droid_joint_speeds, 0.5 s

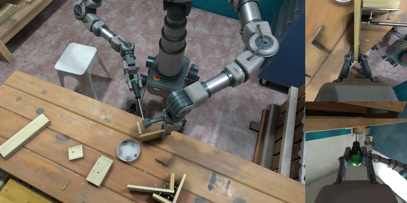R joints 28 43 -70 119 -61 -37 95, 468 -46 792, 85 53 -1, -53 85 -6, 30. L joints 89 27 -96 71 -90 69 -13, 628 137 778, 10 -14 -98, -83 -55 0, 8. Torso joints 272. Base. Camera 962 191 1574, -49 -16 -86, -33 94 2

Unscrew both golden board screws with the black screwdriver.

[0.39, 0.06, -0.46, 0.00, -0.03, -0.30, -1.90, 1.00, 0.00, 0.00, 0.00, 0.00, 0.00, 0.00, 0.00, 1.00, 0.000, 0.000, 0.000, 0.000]
